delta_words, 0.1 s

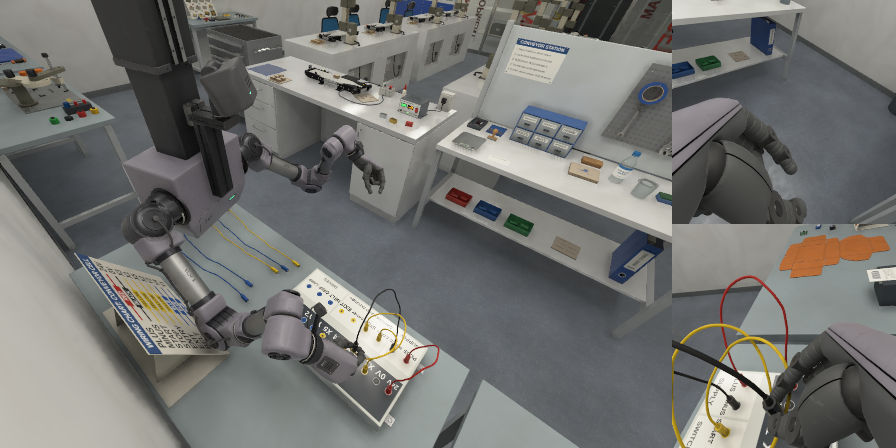R 89 726 329, 38 71 59, 72 17 -67, 0, tips 13 37 124, 22 59 125, 5 45 65, -12 42 58, -28 39 53. L 188 669 906, 12 72 -68, -91 -20 -37, 11, tips 15 -28 124, 22 -65 126, 5 -44 74, -11 -40 66, -27 -37 60. Base. Camera 936, 4 68 73, 100 -6 0

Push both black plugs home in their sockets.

R right 5 down 13 near 12 tipnear 1 cw 10 tipright 1 close 1t503510497i499490497m500500499r500500500l500501499 L right 0t500500500i500499500m500500500r500500500l500500499 B500500500
